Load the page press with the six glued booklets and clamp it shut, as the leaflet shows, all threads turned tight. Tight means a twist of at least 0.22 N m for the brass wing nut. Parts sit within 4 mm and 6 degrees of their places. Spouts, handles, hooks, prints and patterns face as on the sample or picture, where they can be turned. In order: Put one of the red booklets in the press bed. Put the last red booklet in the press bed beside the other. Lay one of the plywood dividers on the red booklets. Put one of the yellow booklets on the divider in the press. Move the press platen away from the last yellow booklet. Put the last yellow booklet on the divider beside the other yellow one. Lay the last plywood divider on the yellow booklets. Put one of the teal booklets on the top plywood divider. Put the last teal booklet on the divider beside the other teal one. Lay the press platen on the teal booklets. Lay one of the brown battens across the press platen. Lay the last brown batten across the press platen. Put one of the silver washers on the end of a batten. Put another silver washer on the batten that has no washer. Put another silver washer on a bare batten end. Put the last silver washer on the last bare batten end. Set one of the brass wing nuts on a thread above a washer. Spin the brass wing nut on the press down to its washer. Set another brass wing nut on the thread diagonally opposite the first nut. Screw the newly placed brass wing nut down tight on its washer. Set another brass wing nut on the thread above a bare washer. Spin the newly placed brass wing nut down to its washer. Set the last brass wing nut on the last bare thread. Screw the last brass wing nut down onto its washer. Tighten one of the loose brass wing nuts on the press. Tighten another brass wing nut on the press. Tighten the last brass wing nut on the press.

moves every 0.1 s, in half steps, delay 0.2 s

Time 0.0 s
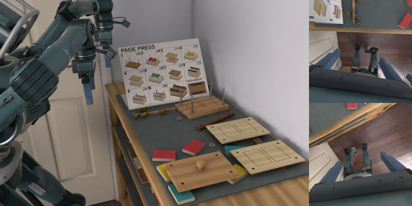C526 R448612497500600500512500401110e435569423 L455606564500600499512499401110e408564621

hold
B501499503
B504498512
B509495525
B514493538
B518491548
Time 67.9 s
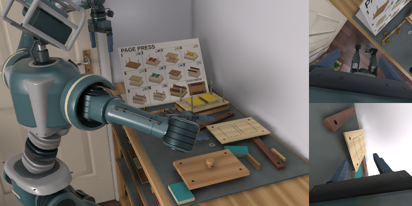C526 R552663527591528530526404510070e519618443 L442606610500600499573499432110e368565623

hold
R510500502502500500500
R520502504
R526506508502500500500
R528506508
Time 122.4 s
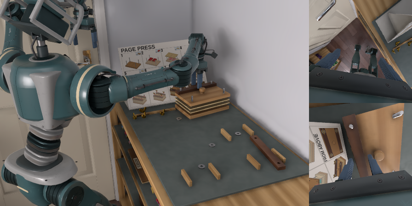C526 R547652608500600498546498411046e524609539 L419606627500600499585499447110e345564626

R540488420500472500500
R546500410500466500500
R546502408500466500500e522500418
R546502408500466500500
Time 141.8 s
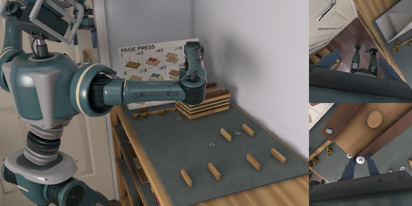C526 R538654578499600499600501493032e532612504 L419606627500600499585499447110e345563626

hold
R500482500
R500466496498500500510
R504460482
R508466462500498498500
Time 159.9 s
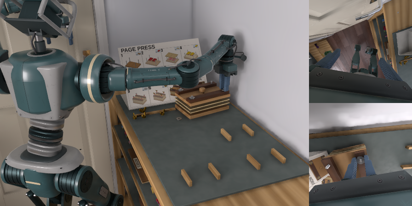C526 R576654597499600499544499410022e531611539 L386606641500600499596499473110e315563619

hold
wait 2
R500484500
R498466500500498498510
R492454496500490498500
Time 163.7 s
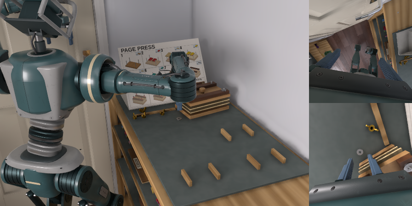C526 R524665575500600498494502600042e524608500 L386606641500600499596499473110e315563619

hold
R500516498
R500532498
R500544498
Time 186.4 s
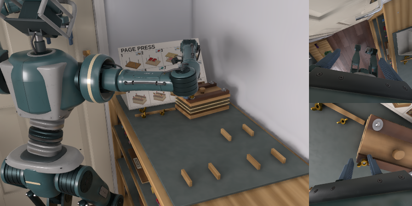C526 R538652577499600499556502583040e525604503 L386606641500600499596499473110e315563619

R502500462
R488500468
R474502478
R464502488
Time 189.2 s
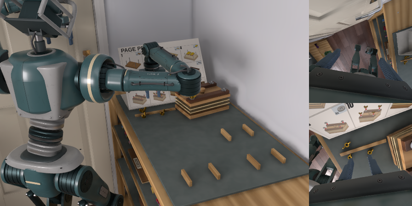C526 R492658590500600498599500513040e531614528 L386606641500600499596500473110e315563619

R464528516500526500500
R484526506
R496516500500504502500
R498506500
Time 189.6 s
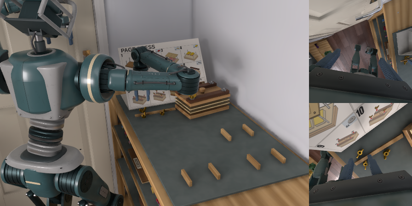C526 R483664594500600498600499493040e531618537 L386606641500600499596500473110e315563619

hold
hold
hold
R502516500
R502532502502500498500
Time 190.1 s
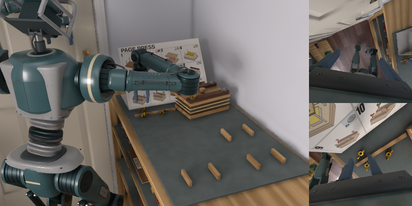C526 R483665594500600499600500492040e531619537 L386606641500600499596499473110e315563619

R502544500
R500550500
R500542500500502500500
R500528500
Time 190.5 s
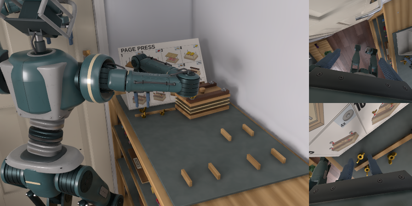C526 R483674594500600499600499492040e530621536 L386606641500600499596499473110e315563619

R500512500
R500504500
hold
R500500500500500500473
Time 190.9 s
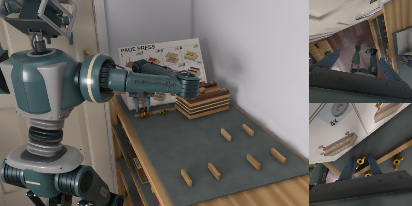C526 R483677594500600499600499491040e530622536 L386606641500600499596499473110e315563619

hold
hold
hold
hold
hold
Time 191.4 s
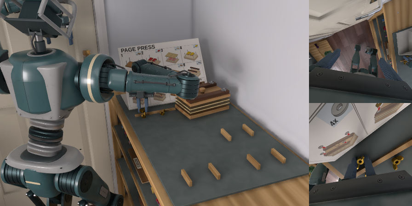C526 R483677594500600499600499491017e530622536 L386606641500600499596499473110e315563619

R500500500500500500495
hold
hold
hold
hold
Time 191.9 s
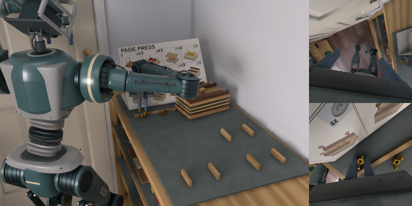C526 R483677594500600499600499491017e530622536 L386606641500600499596499473110e315563619

R500484500
R500464500
R500442500
R500428500
R504422500
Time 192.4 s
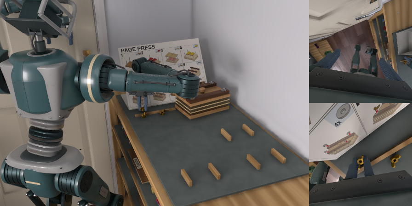C526 R483670594501600499600499491016e531620536 L386606641500600499596499473110e315563619

R512424502500504500500
R528428508500510500500
R546436514500518500500
R572454522500526500500
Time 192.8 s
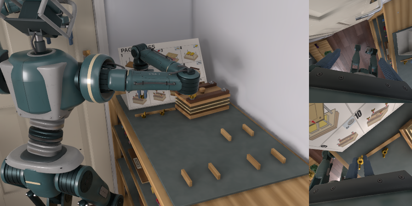C526 R485656595501600500599499489016e531616537 L386606641500600499596499473110e315563619

R590470526500534500500
R600484528500538500500
R602494528500538500500
R604498528500538498500
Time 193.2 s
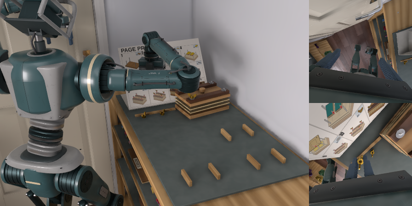C526 R501646600500600499595500468016e531614534 L386606641500600499596499473110e315563619

R604498530500538498500e500496510
R602496530500538498500e500496518
R602498530500540498500e500496524
R602498530502540498500e498500532
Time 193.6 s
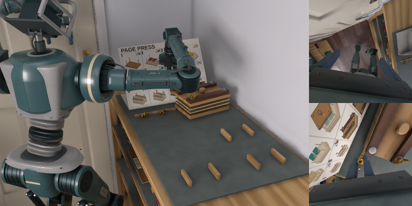C526 R524645606499600499582500442016e531614536 L386606641500600499596499473110e315563619

R604496530502538498500
R602498530500538498500
R600498530500538498500
R590500528500534496500
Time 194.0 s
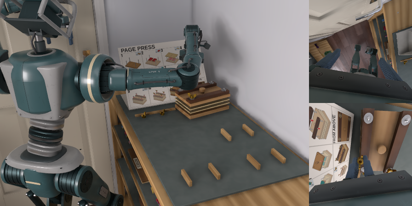C526 R549644613499600499558500419016e530614545 L386606641500600499596499473110e315563619

R574504522500528496500
R548514514500518498500
R524522508500508498500
R508518504
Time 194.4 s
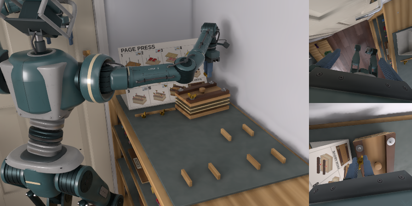C526 R564645618499600499540500408016e528612556 L386606641500600499596499473110e315563619

hold
R500500502
hold
hold
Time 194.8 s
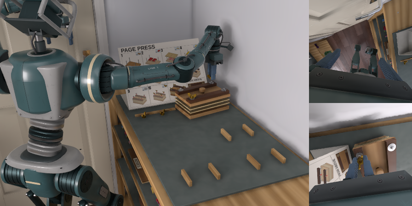C526 R565648618500600499539499408016e528613557 L386606641500600499596499473110e315563619

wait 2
R500502502500502500500
R500506502500504500500
R500508502500506500500
R502510504
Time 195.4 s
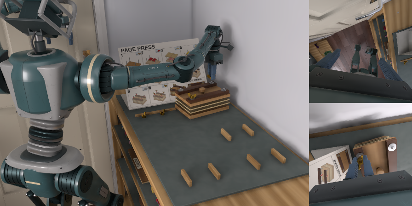C526 R565648619500600499538499407016e528613557 L386606641500600499596499473110e315563619

R502510504500504498500
R500510502500504498500
R500510500
R500508500
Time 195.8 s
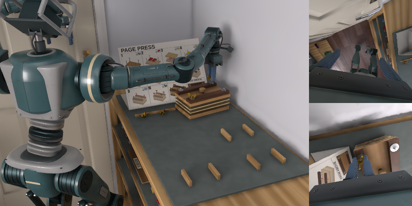C526 R566650619501600499535499406016e527614557 L386606641500600499596499473110e315563619

R500508500
hold
hold
R500500502
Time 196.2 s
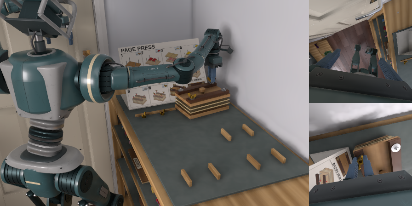C526 R566652619501600499535499406016e528614557 L386606641500600499596499473110e315563619

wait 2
R500498504500502502524
R498498506
R496496508500500500500
R494494506
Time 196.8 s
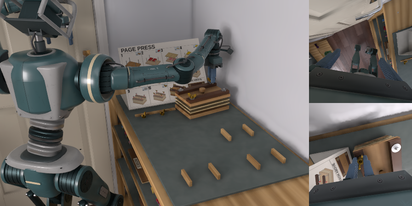C526 R566652620500600499534499406024e527614558 L386606641500600499596499473110e315563619

R480494502
R466498500
R464500506
R470500518
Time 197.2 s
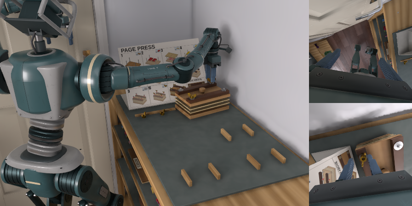C526 R562651621501600499534499406040e528615556 L386606641500600499596499473110e315563619

R486500530
R500500534
R516500536
R530500530
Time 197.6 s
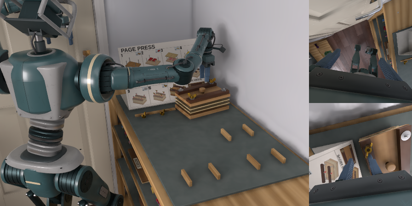C526 R558651625501600499534499406041e526615561 L386606641500600499596499473110e315563619

R538500518
R542502506
R538502490
R530502480
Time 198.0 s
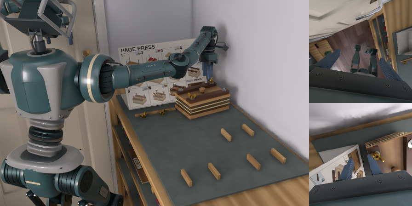C526 R565651630500600499534499406040e521611571 L386606641500600499596500473110e315563619

R520500470
R504500464
R486500464e530516434
R472500468
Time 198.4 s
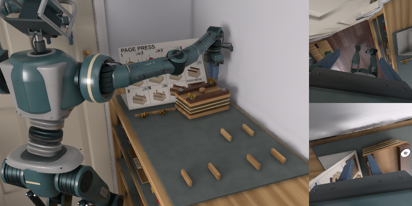C526 R569651626500600499534499406040e524611567 L386606641500600499596499473110e315563619

R462500480
R456500492
R458500508
R468500520
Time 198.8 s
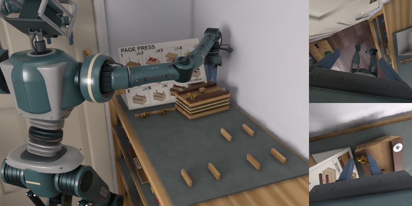C526 R562651620501600499534499406040e528614556 L386606641500600499596499473110e315563619

R482500530
R494500536
R512500536
R526500532
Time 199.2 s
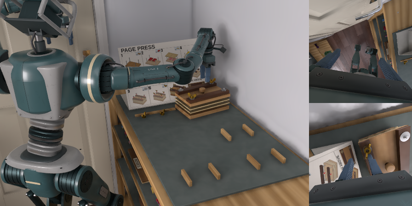C526 R558651625501600499534499406041e526614560 L386606641500600499596500473110e315563619

R538502520
R542502508
R540502492
R532500480
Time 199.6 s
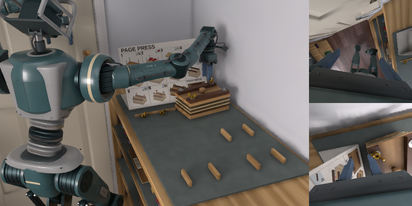C526 R564651630500600499534499406040e522611571 L386606641500600499596499473110e315563619

R520500470
R506500466
R488500464
R474500468
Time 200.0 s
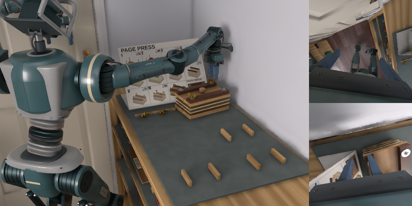C526 R569651625500600499534499406040e523611567 L386606641500600499596499473110e315563619

R462500478
R456500490
R458500506
R466500518e500496500
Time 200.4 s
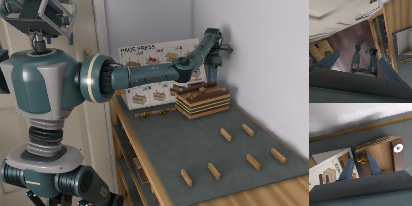C526 R562652620501600499534499406040e528615556 L386606641500600499596499473110e315563619

R480500528e494492518
R494500534
R510500538
R526500534
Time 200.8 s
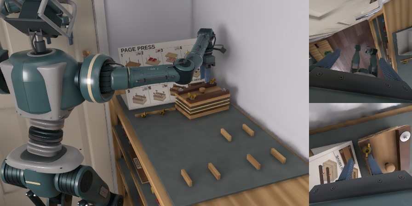C526 R558652625501600499534499406041e527614559 L386606641500600499596500473110e315563619

R538500522
R542500510
R540502494
R534502484
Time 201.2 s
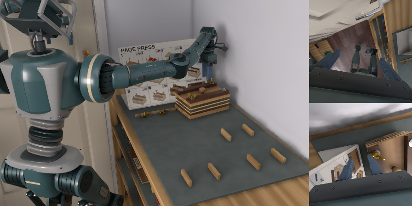C526 R564651630500600499534499406040e522611571 L386606641500600499596499473110e315563619

R520500486
R508500494
hold
hold
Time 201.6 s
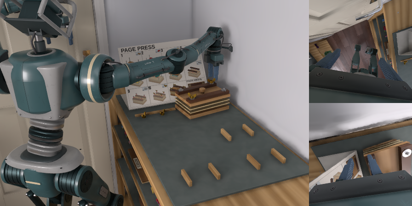C526 R569652628500600499534499406040e521609572 L386606641500600499596499473110e315563619

R502500482
R500500468
R488500462
R476500466
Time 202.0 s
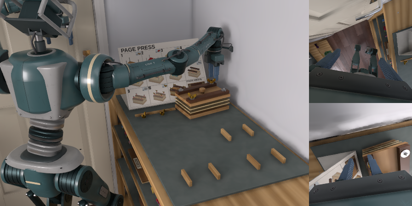C526 R569652624501600499534499406040e524611567 L386606641500600499596499473110e315563619

R466500476
R456500488
R456500504
R464500516
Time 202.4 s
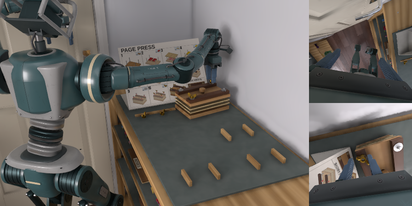C526 R563652620501600499534499406040e528615556 L386606641500600499596500473110e315563619

R478500528
R492500534
R508500538
R522500536
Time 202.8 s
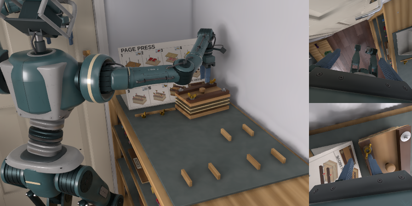C526 R558652625501600499534498406041e527615559 L386606641500600499596500473110e315563619

R536502526
R542502512
R542500496
R534498486
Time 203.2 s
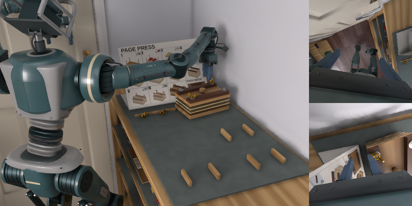C526 R565652630500600499534499406040e522612570 L386606641500600499596499473110e315563619

R522484486
R510470492
R502466498
R498472498500496500490
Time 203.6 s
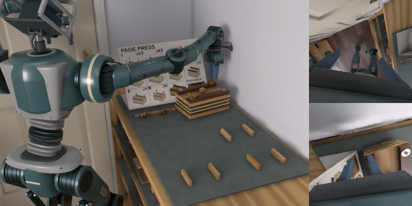C526 R569649628500600499534499406040e520608573 L386606641500600499596500473110e315563619

R492486482500476500500
R484498462500454500500e540524426
R482504450500444500500
R484502462498430500500
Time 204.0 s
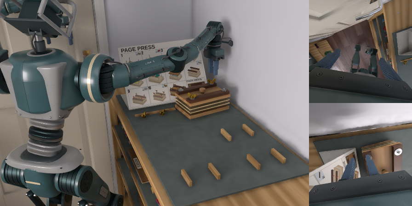C526 R567645624501600499550499413030e524609566 L386606641500600499596499473110e315563619

R492502484498414500500
R498500498500406500500
R500500500500402502500
R500500500500402500500
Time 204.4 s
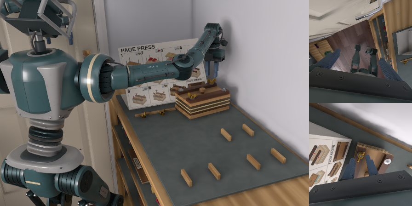C526 R565645619501600499594499466030e527611558 L386606641500600499596499473110e315563619

R498500502500402500500
R500500500498400500500e500492498 Le500500500
R500500500498400500500
R500500500500402500500
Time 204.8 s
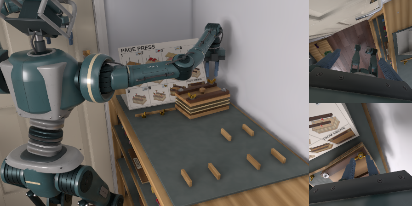C526 R565646619500600499596500529030e527610558 L386606641500600499596499473110e315563619

R500500500500402500500
R500500500500402500500
R500500500500402500500
R500500500500426500500
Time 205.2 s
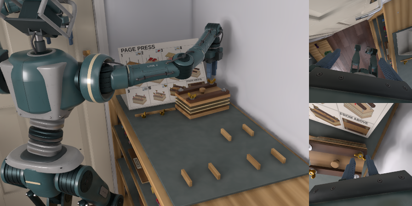C526 R565645619500600499543501590030e527610558 L386606641500600499596499473110e315563619

R500500500500466500500
hold
hold
R500510500
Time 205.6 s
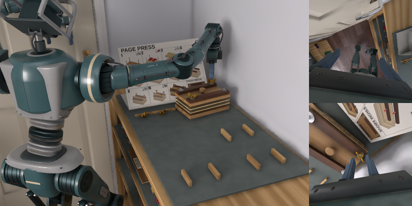C526 R565645619500600499520501598030e527610558 L386606641500600499596499473110e315563619

R500518500
R502526498
R502528498
R500524500
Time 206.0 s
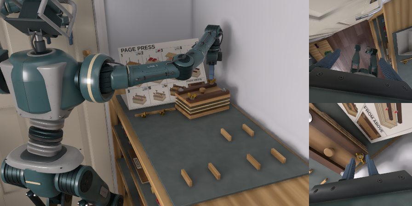C526 R565649619500600499520501598030e527611557 L386606641500600499596499473110e315563619

R500516500
R500508500
hold
R500500500
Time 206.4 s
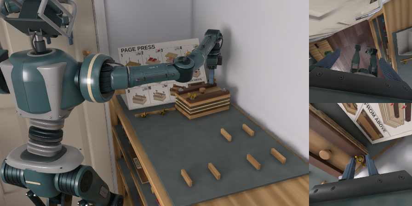C526 R565653619500600499520501598030e528613556 L386606641500600499596499473110e315563619

R500500500502500500470
hold
hold
hold
hold
